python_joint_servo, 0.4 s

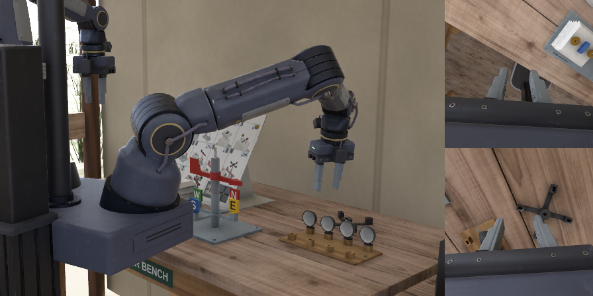R joints 38 59 45 68 -54 66 -46, 594 -330 113, 7 13 -99, 84 -54 -1, 46. L joints -22 9 -29 101 -17 69 12, 402 298 315, 0 0 -100, 21 -98 0, 34. Torso joints 576. Base. Camera -960 -997 533, 83 53 -19, 54 -84 0
right.servo_j([0.665, 1.022, 0.782, 1.187, -0.946, 1.156, -0.802])
right.gripper.move(0.046)
left.servo_j([-0.392, 0.150, -0.501, 1.771, -0.295, 1.212, 0.208])
left.gripper.move(0.034)
torso.move(0.576)
base.move(0.000, 0.000, 0.000)

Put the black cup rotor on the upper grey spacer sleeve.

right.servo_j([0.516, 1.212, 0.662, 0.789, -1.007, 1.288, -0.872])
left.servo_j([-0.393, 0.148, -0.502, 1.773, -0.296, 1.213, 0.208])
